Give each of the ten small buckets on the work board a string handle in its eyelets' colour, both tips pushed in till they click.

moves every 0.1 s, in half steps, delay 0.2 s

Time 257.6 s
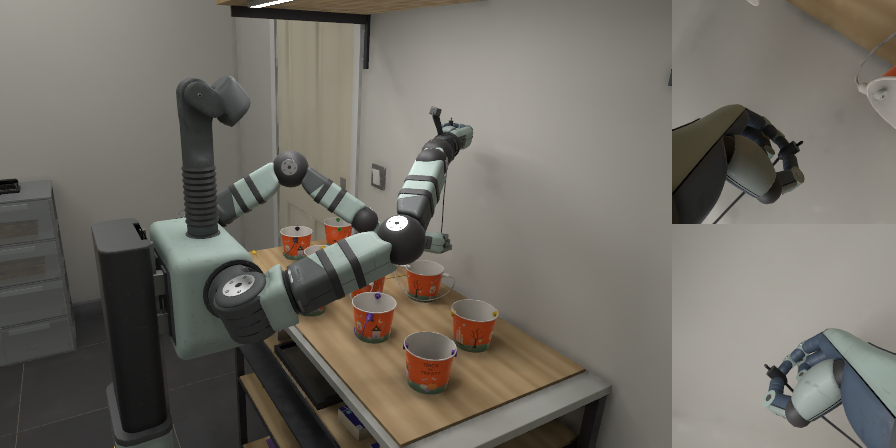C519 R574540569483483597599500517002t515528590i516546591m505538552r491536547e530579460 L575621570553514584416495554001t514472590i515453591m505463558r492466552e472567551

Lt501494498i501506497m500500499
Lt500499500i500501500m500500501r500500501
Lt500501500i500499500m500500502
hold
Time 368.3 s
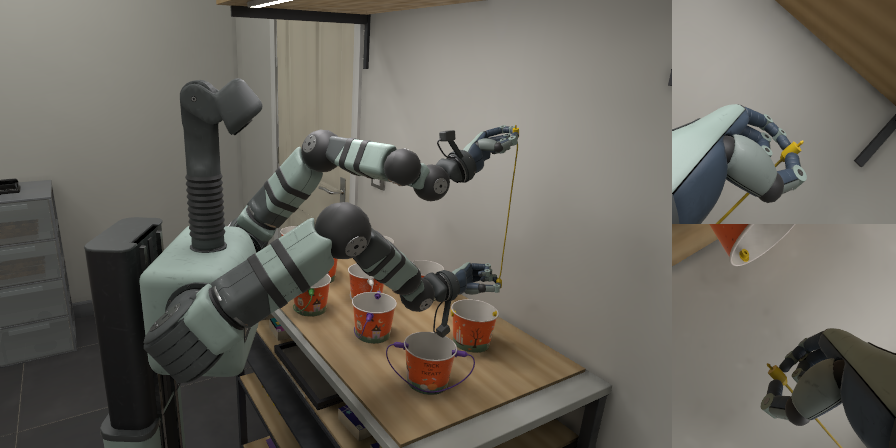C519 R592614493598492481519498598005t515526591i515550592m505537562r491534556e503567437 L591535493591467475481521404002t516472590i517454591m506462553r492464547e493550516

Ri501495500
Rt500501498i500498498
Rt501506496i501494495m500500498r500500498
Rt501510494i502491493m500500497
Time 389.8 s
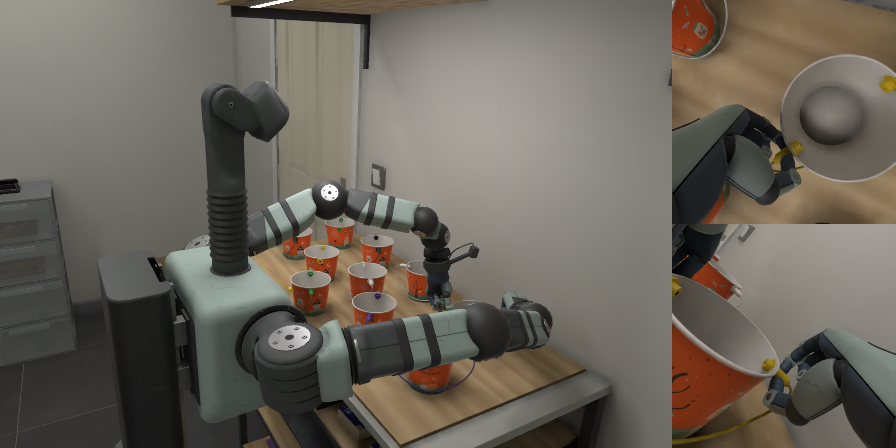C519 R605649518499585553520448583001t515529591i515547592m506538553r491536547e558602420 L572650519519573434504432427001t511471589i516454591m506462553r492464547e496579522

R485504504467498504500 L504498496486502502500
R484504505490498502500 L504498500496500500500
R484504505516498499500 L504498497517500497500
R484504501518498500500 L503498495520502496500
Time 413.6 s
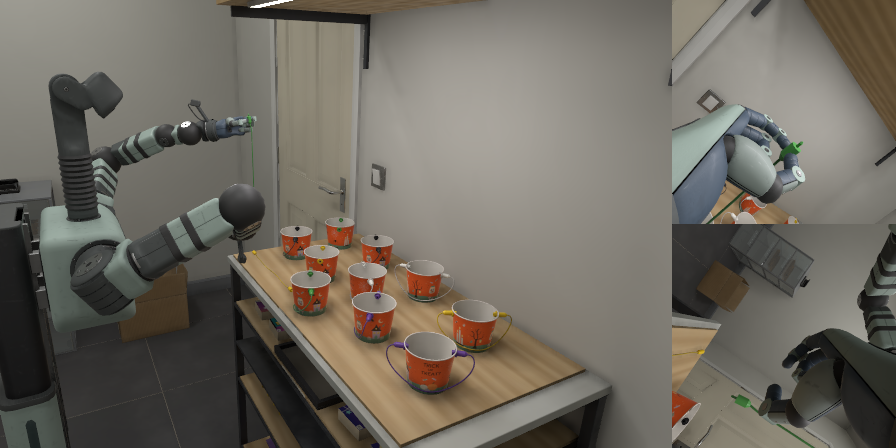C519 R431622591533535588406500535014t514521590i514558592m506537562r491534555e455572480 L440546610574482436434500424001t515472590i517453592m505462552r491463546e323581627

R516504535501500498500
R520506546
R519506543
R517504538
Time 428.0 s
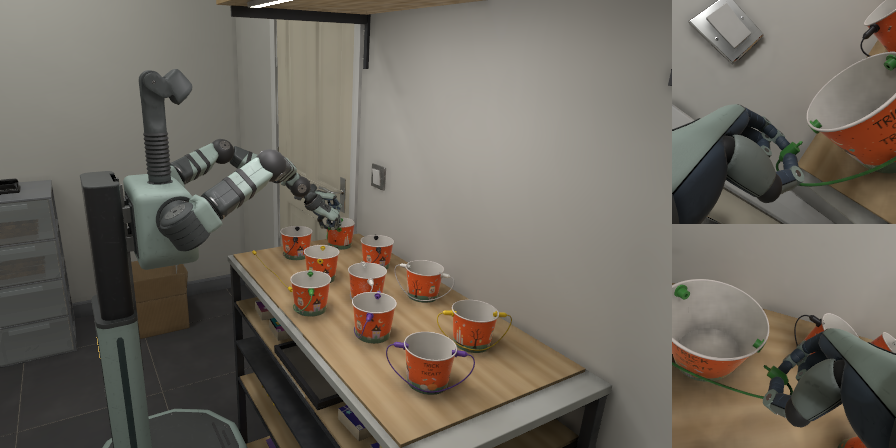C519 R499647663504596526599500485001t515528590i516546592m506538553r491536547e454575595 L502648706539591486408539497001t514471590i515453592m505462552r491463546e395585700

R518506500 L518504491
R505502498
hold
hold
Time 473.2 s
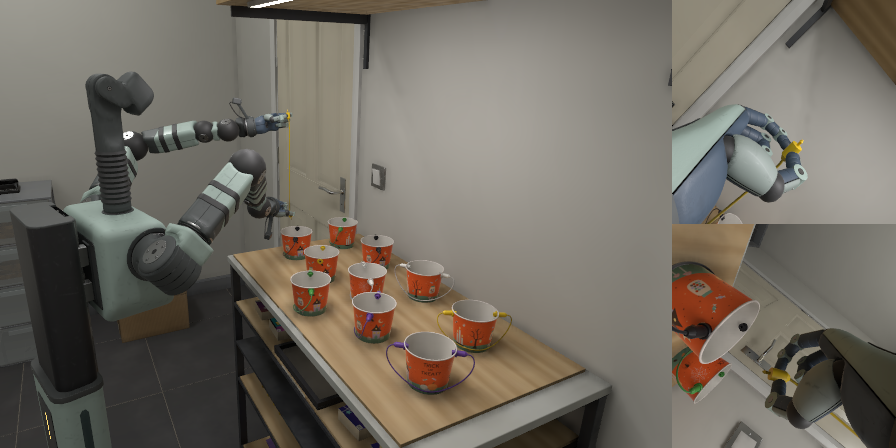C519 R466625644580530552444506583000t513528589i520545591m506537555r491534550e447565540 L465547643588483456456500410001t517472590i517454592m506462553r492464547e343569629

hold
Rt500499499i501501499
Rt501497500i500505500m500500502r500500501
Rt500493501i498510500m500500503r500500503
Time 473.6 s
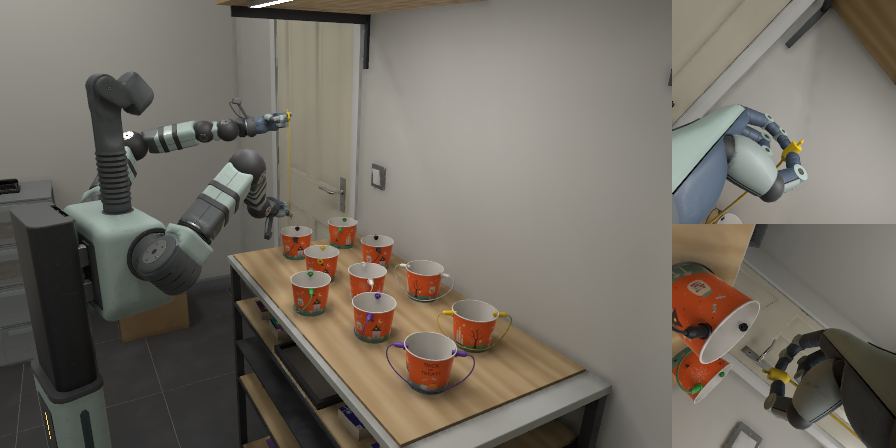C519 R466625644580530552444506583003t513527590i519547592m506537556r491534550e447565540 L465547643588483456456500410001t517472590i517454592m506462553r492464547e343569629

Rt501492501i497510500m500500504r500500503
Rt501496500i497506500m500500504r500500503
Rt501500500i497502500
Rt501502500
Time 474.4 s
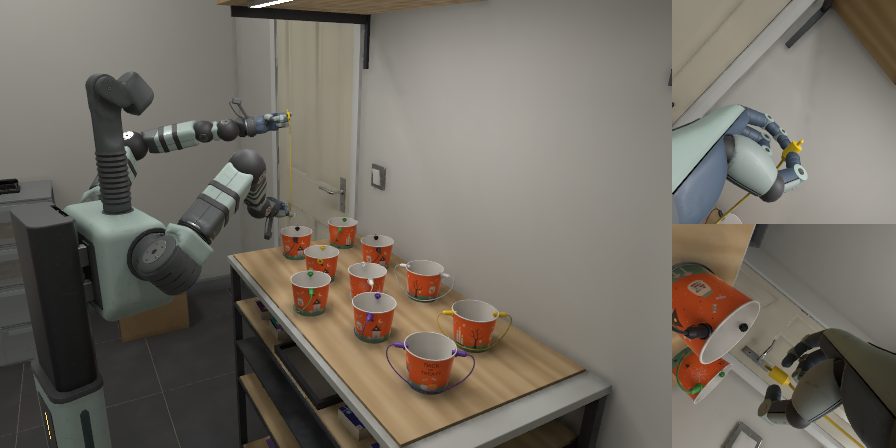C519 R466625644580530552444506583015t514520590i515558592m506537562r491534555e447565540 L465547643588483456456500410001t517472590i517454592m506462553r492464547e343569629

R498496495
R496496494t500501500i500498500
Rt500504500i500495500
hold
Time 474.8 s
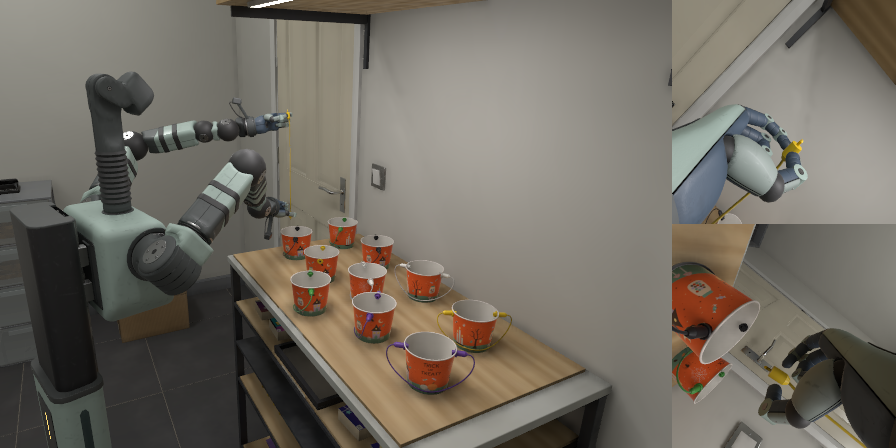C519 R466625644580530552444506583014t514521590i514558592m506537562r491534555e447565540 L465547643588483456456500410001t517472590i517454592m506462553r492464547e343569629

Rt501504500i501495500
Ri501495500
Rt500502500i500495500
Rt500502500i500495500 Lt500490496i501511492
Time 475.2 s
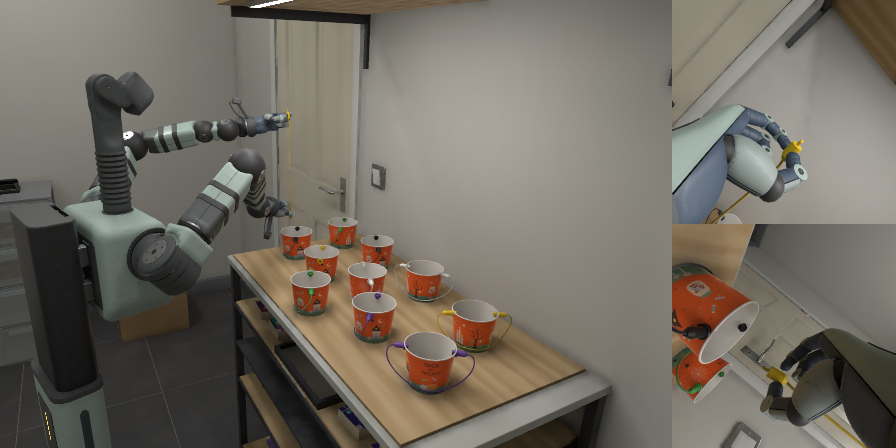C519 R466625643580530552444506583008t514525590i515553592m506537562r491534555e447565540 L465547643588483456456500410001t517472590i517454592m506462553r492464547e343569629

Rt500503500i501495500
Rt500499500i500499500
Rt500503498i501496497m499500499r500500499
Rt501508495i502492494m500500497r500500497
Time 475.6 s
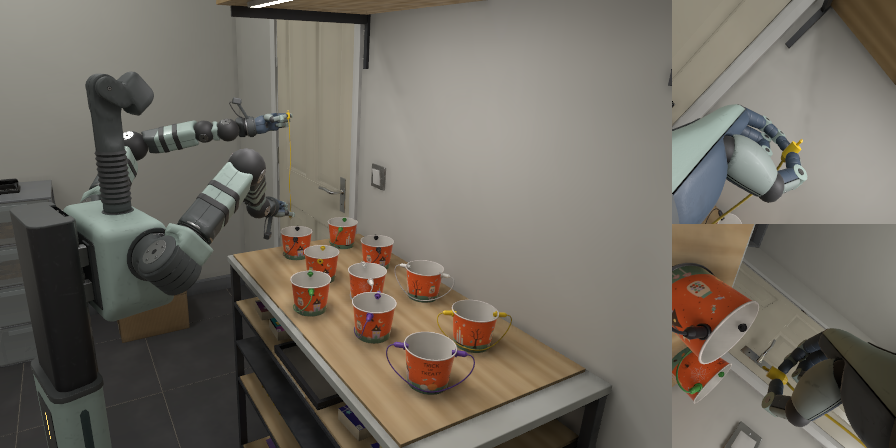C519 R466625643580530552444506583003t515527591i515548592m506537562r491534555e447565540 L465547643588483456456500410001t517472590i516454591m506462553r492464547e343569629

Rt501511495i502490494
R500498496i501492495m500500497
Rt501511496i500490495m500500497r500500498
Ri501490495r500500498
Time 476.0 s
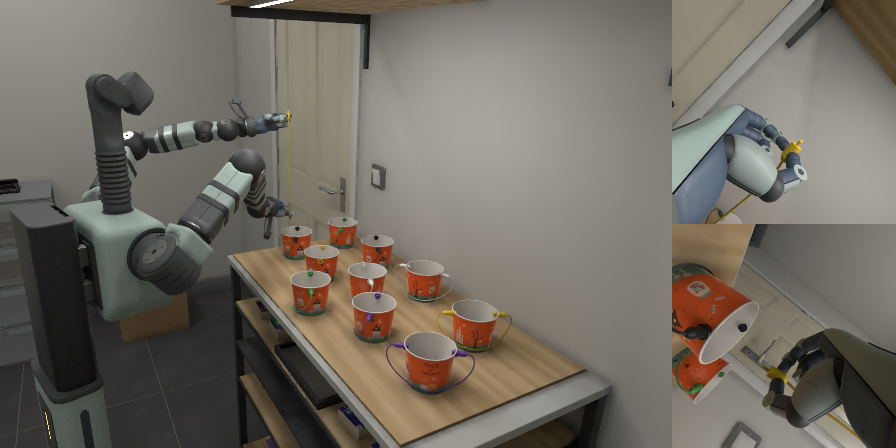C519 R466625643580530552444506583002t515527590i517547591m506537559r491534553e447565540 L465547643588483456456500410001t517472590i516454591m506462553r492464547e343569629

Rm500500497r500500498
Rt502511494i499490494r500500498
hold
Rm500500498r500501498
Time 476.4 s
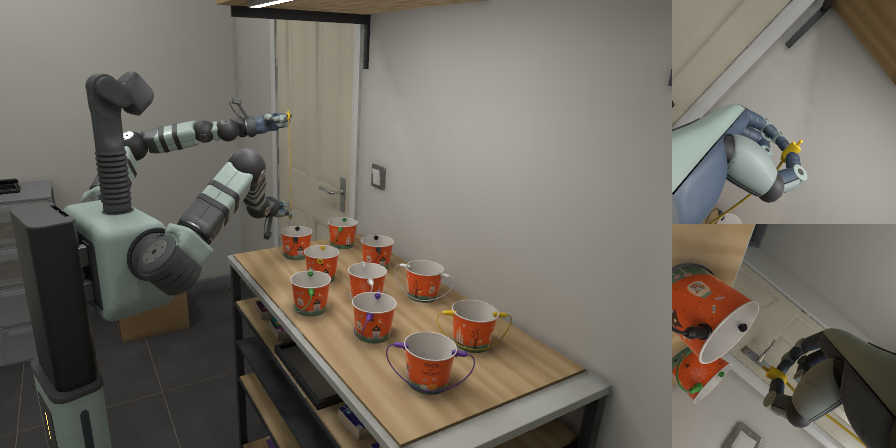C519 R466625643580530552444506583001t514528590i517546592m505537557r491534551e447565540 L465547643588483456456500410001t517472590i516454591m506462553r492464547e343569629

hold
hold
Rm500501499r500501499
hold
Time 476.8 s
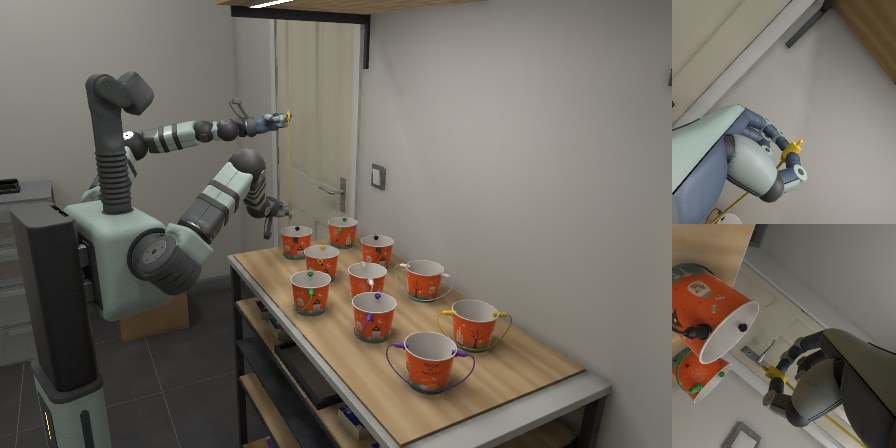C519 R466625643580530552444506583001t515528590i518547592m506537554r491535548e447565540 L465547643588483456456500410001t517472590i516454591m506462553r492464547e343569629

hold
hold
hold
hold
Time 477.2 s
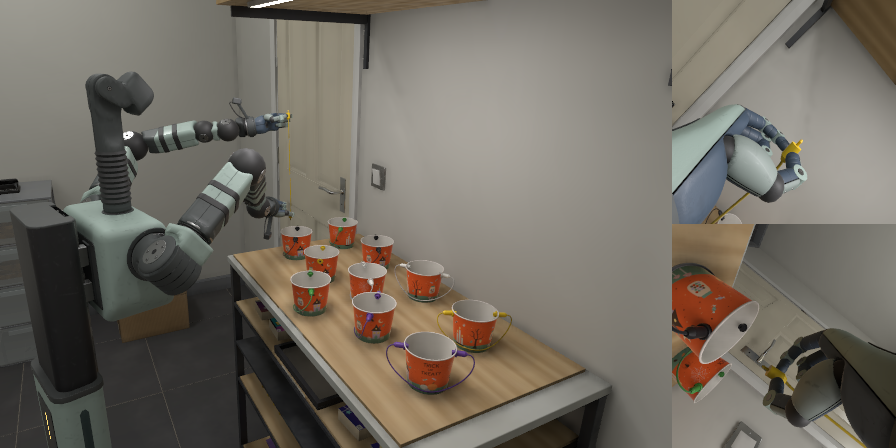C519 R466625643580530552444506583002t515528590i518547592m505538553r491535548e447565540 L465547643588483456456500410001t517472590i516454591m506462553r492464547e343569629

Lt499490496
hold
hold
hold
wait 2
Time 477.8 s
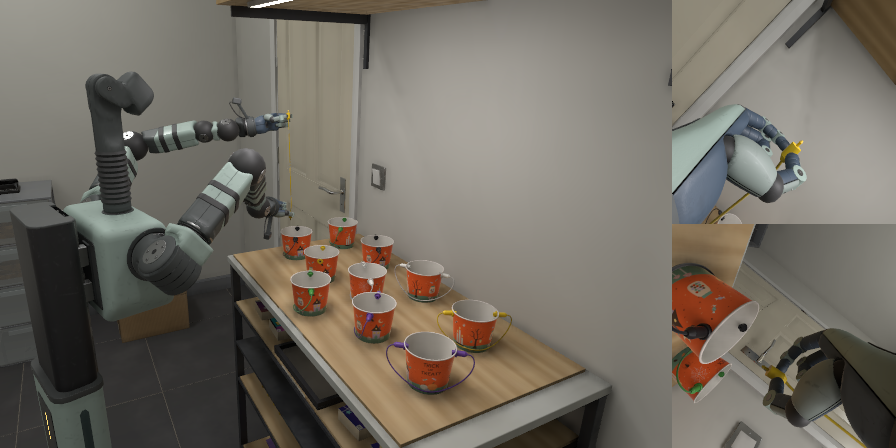C519 R466625643580530552444506583002t515528590i518547592m505538553r491536548e447565540 L465547643588483456456500410001t516472590i516454591m506462553r492464547e343569629

Rt503511494i500489493r500501499
hold
hold
hold
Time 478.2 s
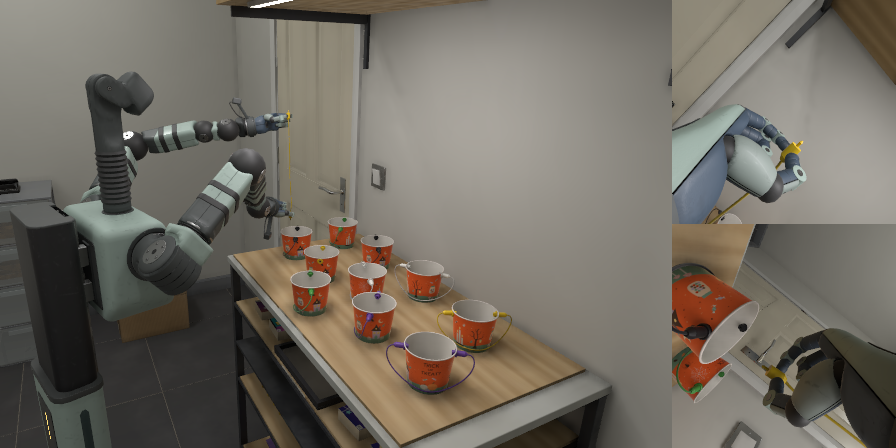C519 R466625643580530552444506583002t515528590i517546592m505538553r491536547e447565540 L465547643588483456456500410001t516472590i516454591m506462553r492464547e343569629

hold
hold
hold
hold
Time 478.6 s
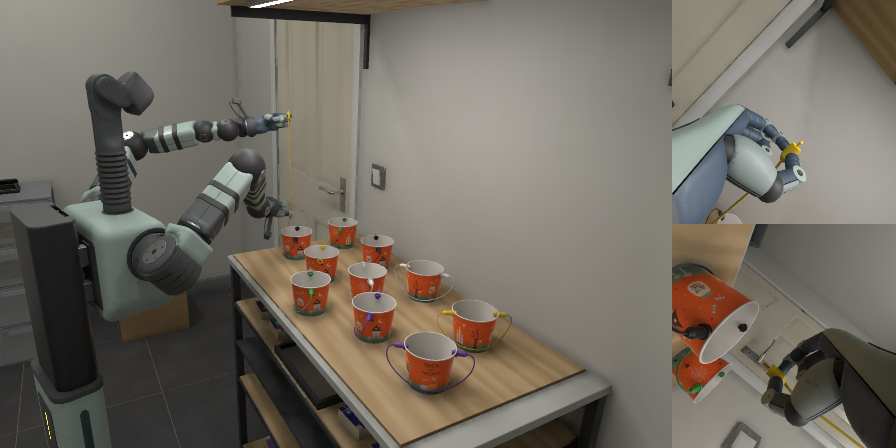C519 R466625643580530552444506583002t517528590i516546592m505538553r491537547e447565540 L465547643588483456456500410001t516472590i516454591m506462553r492464547e343569629

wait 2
R492480476504508506500t500513493i502488492 L504520500504504502500t500488494i503512491
R484460456507514513500t501515491i503486490 L508542506507508504500t500485492i503515489
R478442437511520519500t501516491 L511562510510510507500
R477438430513524522500t501517491i503484489 L512568511512512508500
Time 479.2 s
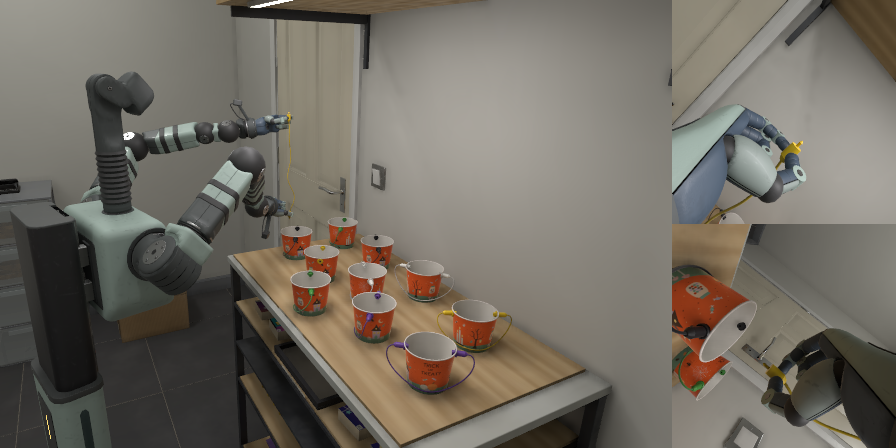C519 R465622640581531549447503585002t516528590i516546592m505538553r491537547e447564539 L466550643588484454454501411001t516472590i516454591m506462553r492464547e344570629

R478440428514528525500 L513572509514512507500i503515488
R483448436512528526500 L514570507515512505500
R487456442509528527500e496476473 L515564505515510505500
R491464446508528529500 L513558505515508505500
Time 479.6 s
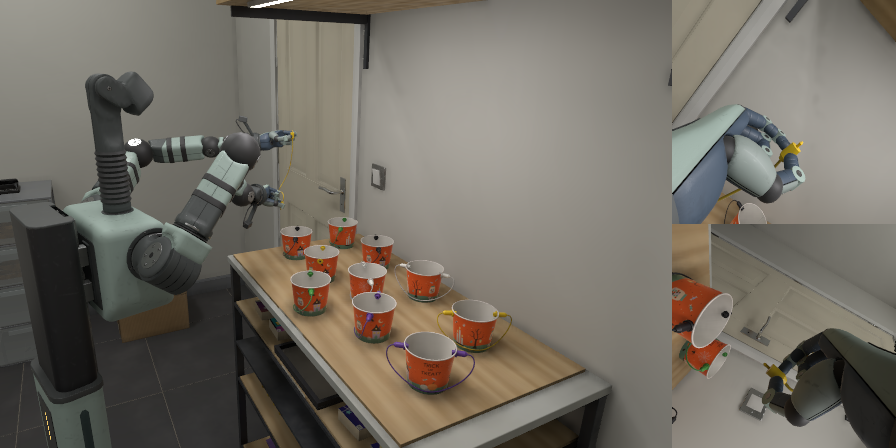C519 R460612628583539540460490591001t516528590i516546592m505538553r491537547e446554530 L468563646585492447448505415001t515472590i516454591m506462553r492464547e346576632

R496470451508528529500 L513554502517508506500
R500478455508528529500 L512550499518508505500
R502484461508528529500 L511544496518506505500
R504488466508528529500 L509542496519504503500
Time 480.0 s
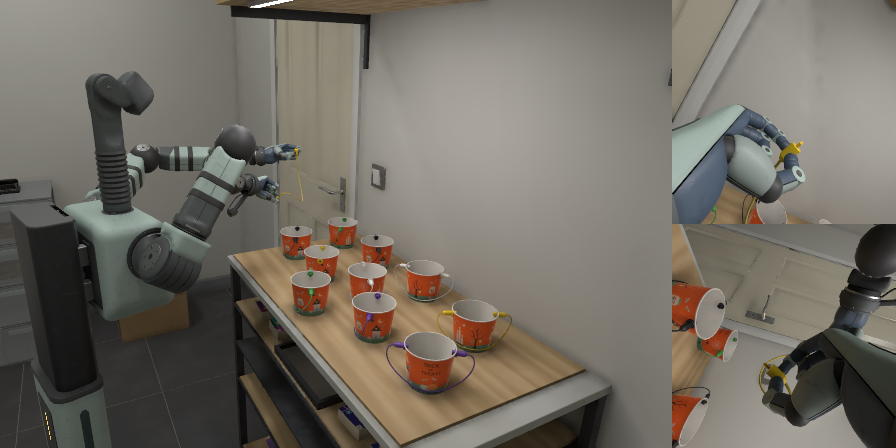C519 R458604615579556525485477596001t516528590i516546592m505538553r491537547e444549524 L471577647580503441441513420001t515472590i516454591m506462553r492464547e350580634

R505492469506526528500 L510538494519504503500
R508496471505526530500 L510538494519506503500
R510500471505528530500 L510534494521506504500
R511504474504528529500 L508534493521504504500
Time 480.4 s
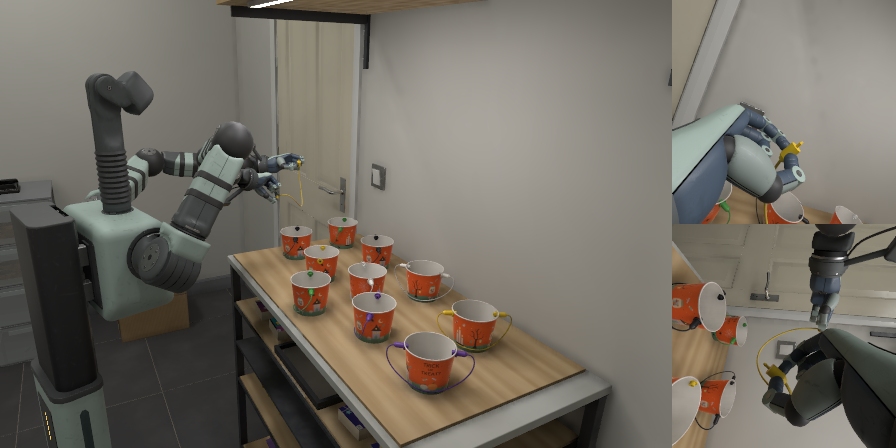C519 R459603608569571514510472595001t516528590i516546592m505538553r491537547e443547522 L473587647578513439438522425001t515472590i516454591m506462553r492464547e353583634

R513506478504526529500 L507532490521504504500
R514510480504526527500e501500498 L507530490519504503500
R516512481506528528500 L507526490521504504500
R515514483504528529500 L505524489521504502500
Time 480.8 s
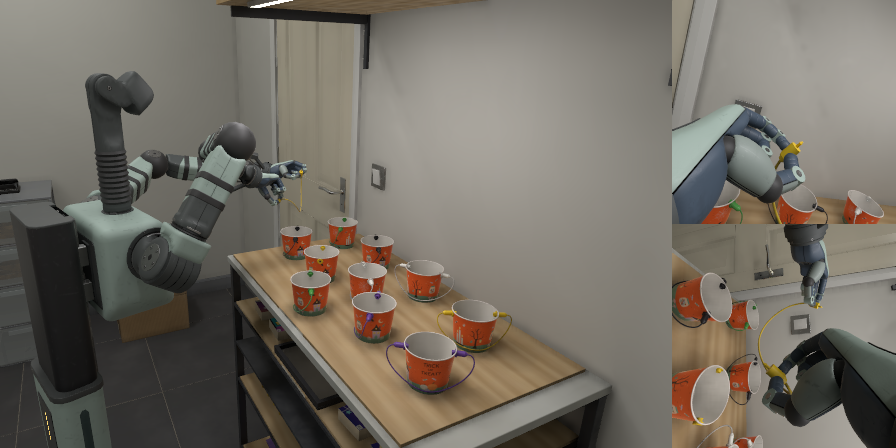C519 R461604604554584504534473590001t516528590i516546592m505538553r491537547e445547521 L475595646575524439434531431001t515472590i516454591m506462553r492464547e356584634

R517518484504526529500e504502502 L505524489521504502500
R516520486504526529500 L506526487521502504500
R516518486504528529500 L506524487522502505500
R518522487504528529500 L505522487522504505500
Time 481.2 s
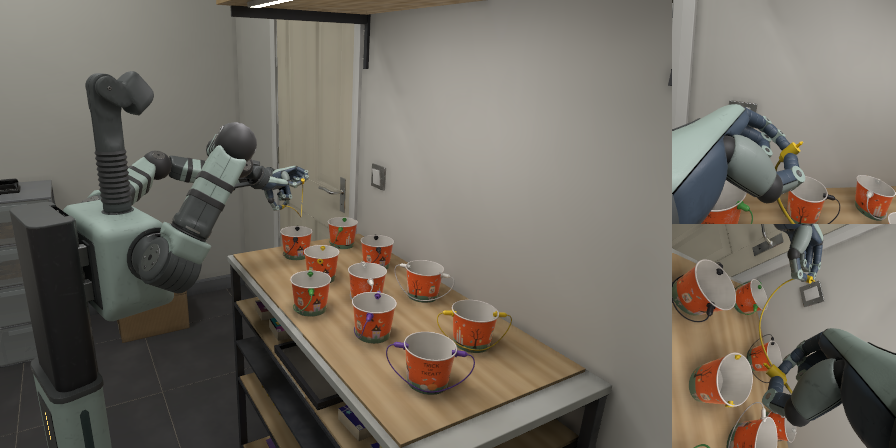C519 R464608601536593498556480580001t516528590i516546592m505538553r491537547e445547520 L476601645573535441432540439001t515472590i516454591m506462553r492464547e359585634

R519524489504528527500e509508504 L505520487522506505500
R519524489504528527500e504506504 L505520487522504505500
R516522490504528527500 L503520486522504505500
R517526488502528528500 L503520486521504506500
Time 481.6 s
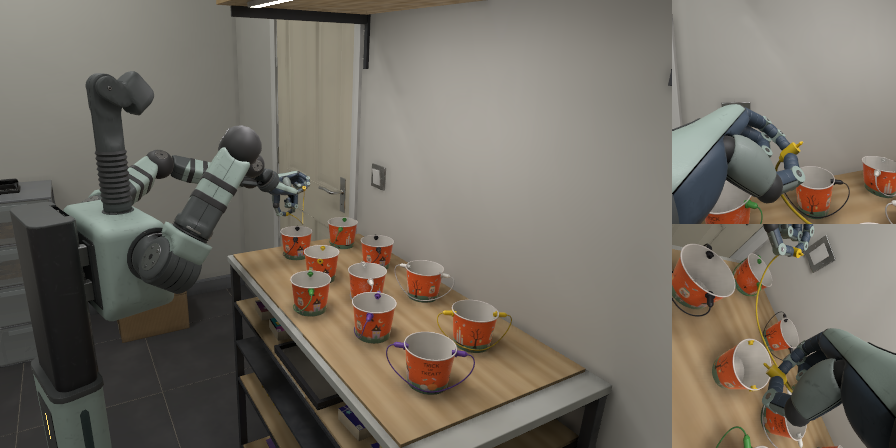C519 R467613599517598495572491569001t516528590i516546592m505538553r491537547e448549521 L477606643570545445429546446001t515472590i516454591m506462553r492464547e361584633

R517528488503528526500 L503522486522506509500
R516528490503528526500 L503522486522506509500
R516526490503528526500 L503520486523506507500
R514526489503530526500 L501520485522506509500
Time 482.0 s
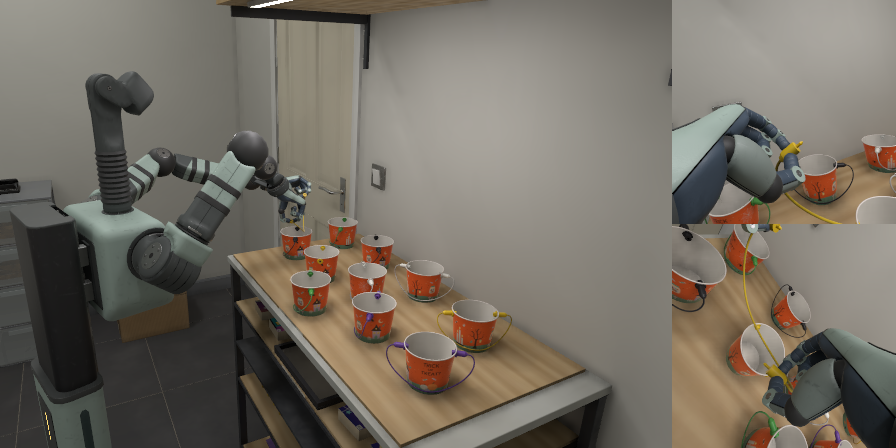C519 R470619597494600496586507550001t516528590i516546592m505538553r491537547e451552522 L478611641565558452424550458001t515472590i516454591m506462553r492464547e363582632

R512526490503530526500 L499522484523506512500
R510526489503530526500e514516507 L499522484523506512500
R511524488501530525500e513514506 L500524487523506512500
R508524488502530523500 L500524487522506513500
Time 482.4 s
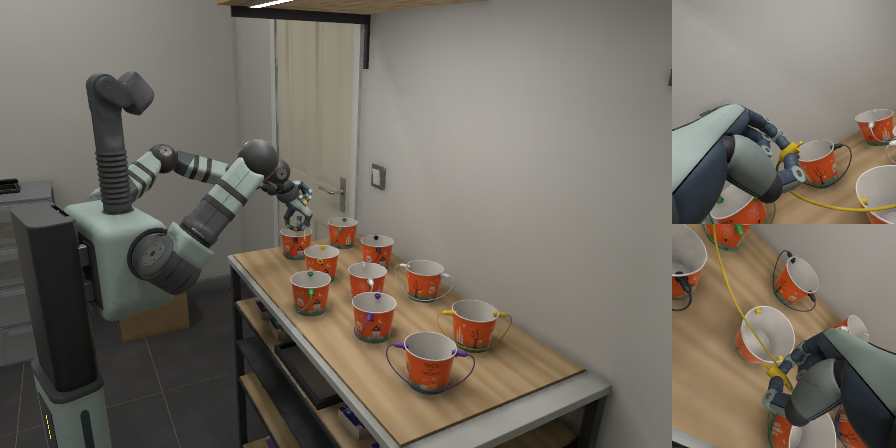C519 R472625596474597501592524531001t516528590i516546592m505538553r491537547e457557523 L478617639559570460419551470001t515472590i516454591m506462553r492464547e365579630

R506524487502532523500 L499524488523506516500
R505522487502532523500 L498526486523506516500
R501518485499532524500 L498526486522508518500e522490484
R497516483500532522500e512510499 L497530487523508521500e524492483
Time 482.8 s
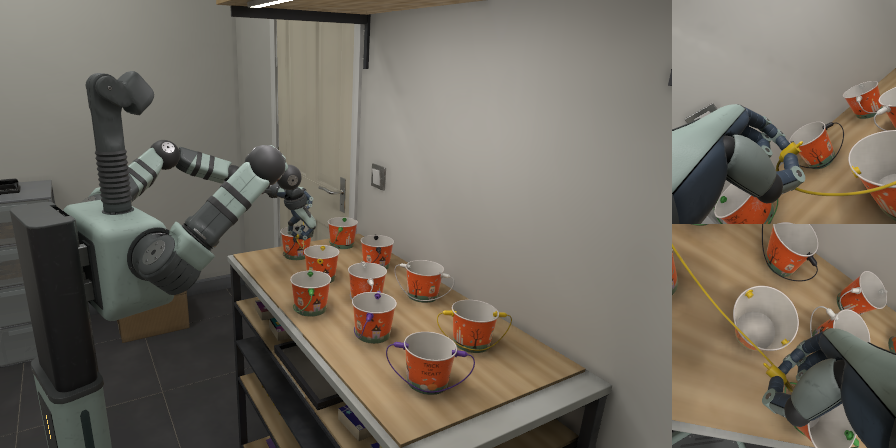C519 R474630594459591510591540510001t516528590i516546592m505538553r491537547e461560523 L478623637549582470413546482001t515472590i516454591m506462553r492464547e368575627

R494512481498532521500 L496530489522508522500
R492508480499530520500 L494532490522508522500
R491506482498526517500 L496528491520506519500
R494504486498520513500 L497522492515504514500
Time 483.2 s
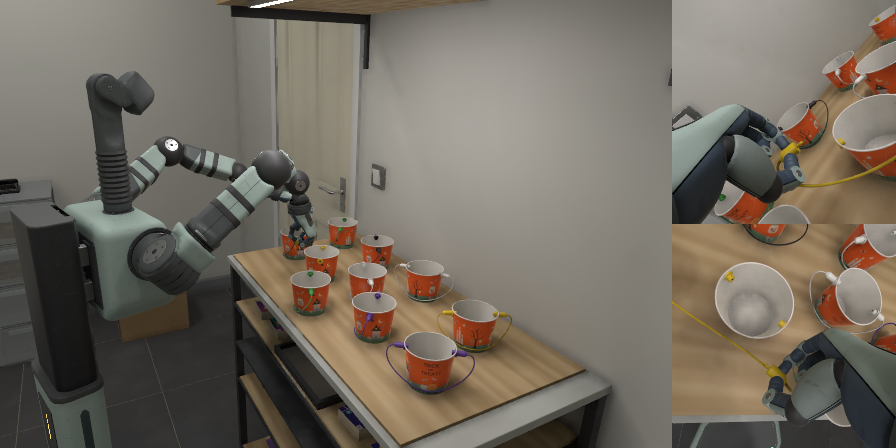C519 R473633592449584519584553491001t516528590i516546592m505538553r491537547e464562522 L477629635537591480407536493001t515472590i516454591m506462553r492464547e373572623

R495502493499510506500 L497510496509502509500
hold
R496498498
R499498497500500500500 Lt502485493
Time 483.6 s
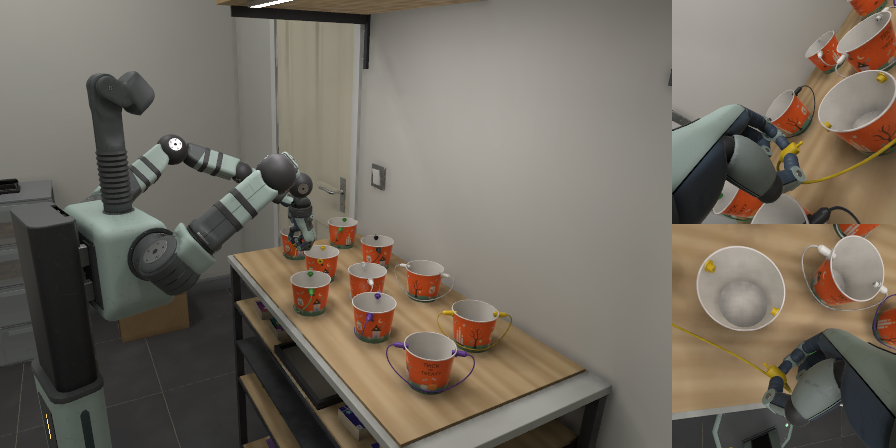C519 R472634590444579526576561479001t516528590i516546592m505538553r491537547e467564520 L476634634526596489403526499001t515472590i516454591m506462553r492464547e377570619

R499498497
hold
hold
L496500498
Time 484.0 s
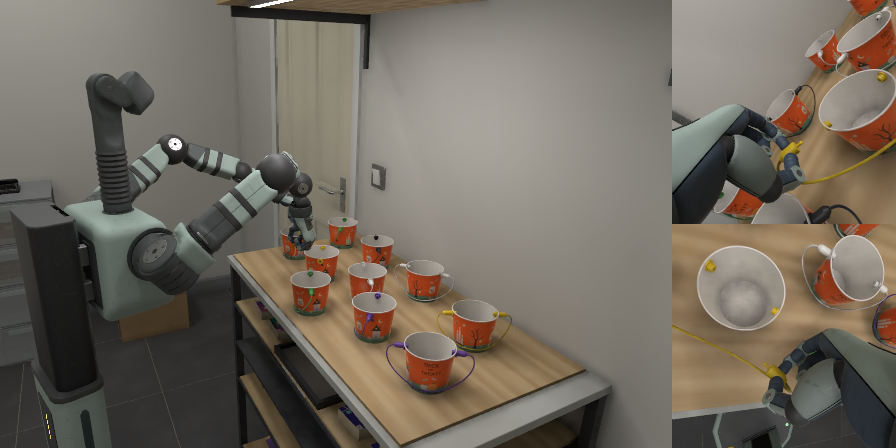C519 R472634590444579526576561479001t516528590i516546592m505538553r491537547e467564520 L476634635525596489403525499001t515472590i516454591m506462553r492464547e377569619

hold
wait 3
Rt500516491i504483488
R499500497
R508514497504496500500 L506514496498500499500
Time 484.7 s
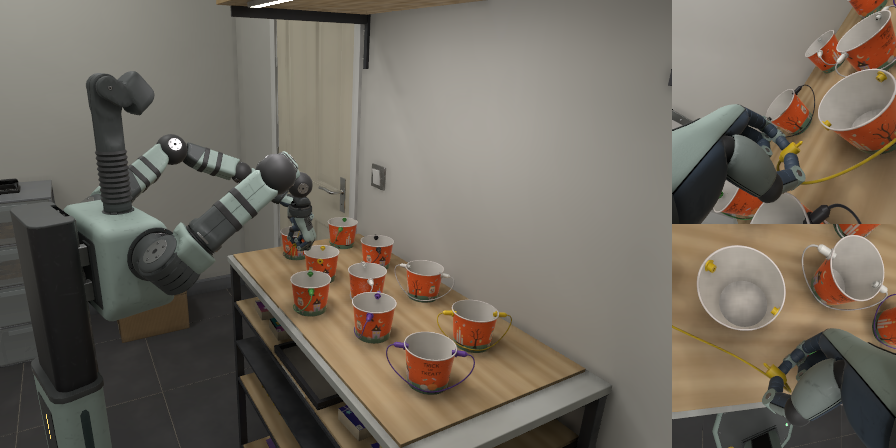C519 R472634590444579526576561479001t516528590i516546592m505538553r491537547e467564520 L476634635525596489403526499001t515472590i516454591m506462553r492464547e377569619

R521532495510490498500 L519534494494500499500
R535546493513488500500 L533550492491500500500
R544552493513486500500 L543556490493500501500
R550548494510490498500 L548552488496500500500
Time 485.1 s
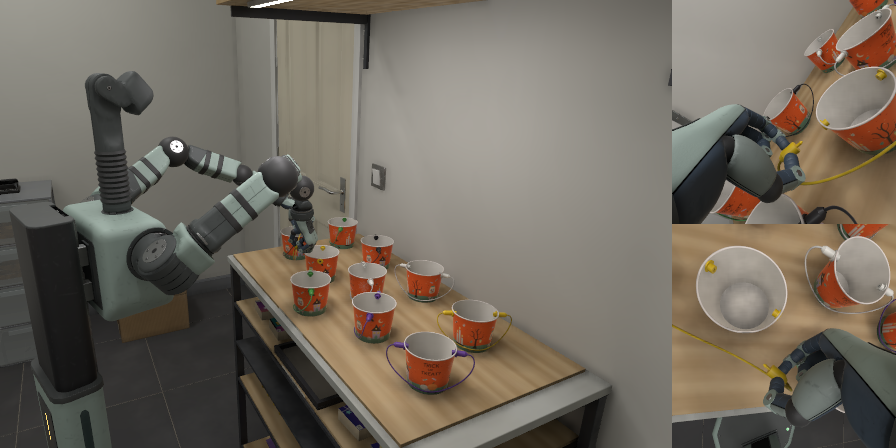C519 R474637589444578526577561483001t515528590i515546592m505538553r491537547e469566518 L478637634526596487403526499001t515472590i516454591m506462553r492464547e379573619

R550536494505494498500 L549538487
R542524497 L542524488
R534514499 L531514487
R520508501 L518506491
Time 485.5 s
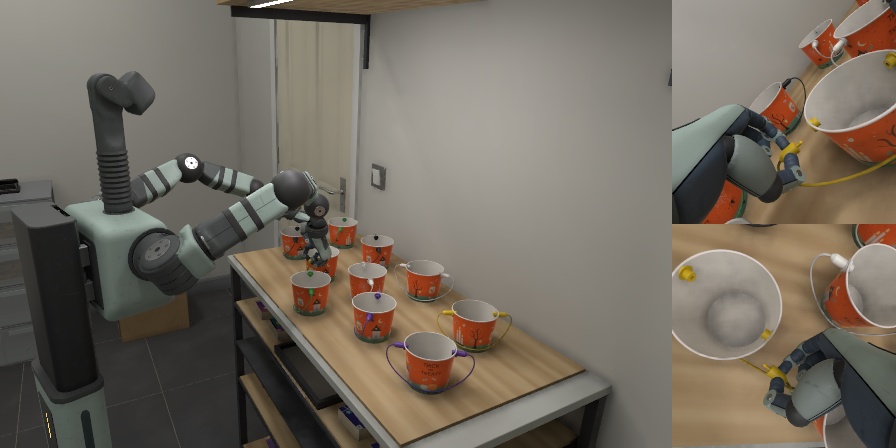C519 R484647589442577527578562493001t515528590i515546592m505538553r491537547e475572515 L488648632525595483403525498001t515472590i516454591m506462553r492464547e388585618

R506502501
L496498498498500499500
hold
L496500498
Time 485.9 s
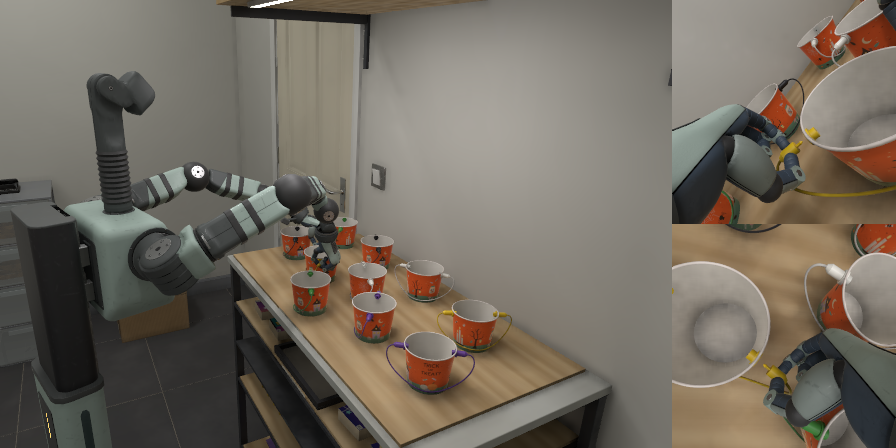C519 R490649589442577528578562493001t515529590i515546592m505538553r491537547e475574516 L493650631526595483403526498001t515472590i516454591m506462553r492464547e393589616

hold
hold
R496498500
hold
